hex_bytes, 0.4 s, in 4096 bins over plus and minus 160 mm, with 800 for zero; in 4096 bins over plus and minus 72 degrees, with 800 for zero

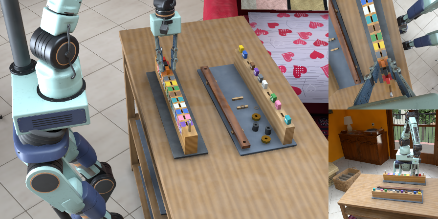R -3 1047 1525, 3 99 -13, -98 0 -21, 30. Base. Camera 1169, -1 63 77, 100 1 0

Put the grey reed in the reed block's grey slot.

91C60D5938007E9800C83800800800
